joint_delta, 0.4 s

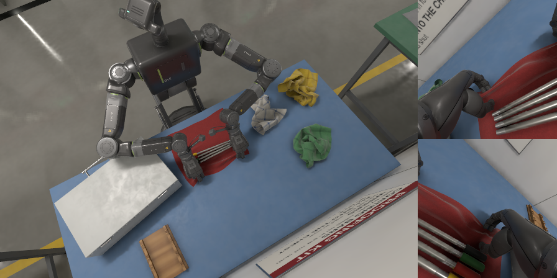R joints 72 38 -84 109 37 -77 75, 503 -113 865, 0 0 -100, 100 1 0, 33, tips 15 24 124, 24 71 125, 6 71 125, -10 41 65, -22 39 59. L joints 74 37 -86 109 37 -78 77, 500 110 864, 0 0 -100, -100 -1 0, 22, tips 16 -32 122, 23 -68 124, 6 -70 123, -10 -40 62, -21 -39 56. Torso joints 286. Base. Camera 824 -136 2019, -36 12 -92, 46 89 -6

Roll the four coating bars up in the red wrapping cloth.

R507502487506500503511470t501519496i499489498m500490498r500500496l502500496 L508503488508503501510515t499510503i501495501m500496502r500500505l500500504 B500500500
